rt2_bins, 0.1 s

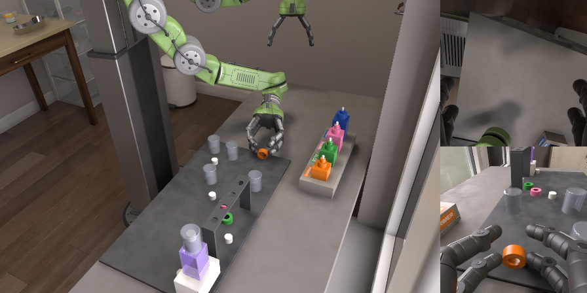R 443 -216 796, 9 -94 -33, -99 -10 0, 25, tips 18 -20 147, 18 21 147, -18 21 147, -18 -21 147. L 427 233 944, 3 -17 -99, 98 17 0, 126, tips 18 74 147, 18 -74 147, -18 -74 147, -18 74 147. Base. Camera 662 -1070 1453, -31 74 -59, 94 34 -6

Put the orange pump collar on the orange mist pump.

0 128 128 128 128 128 128 208 128 129 129 128 129 129 128 129 129 128 127 129 128 128 128 128 128 128 0 128 128 128 128 128 128 128 128 128 128 128 128 128 128 128
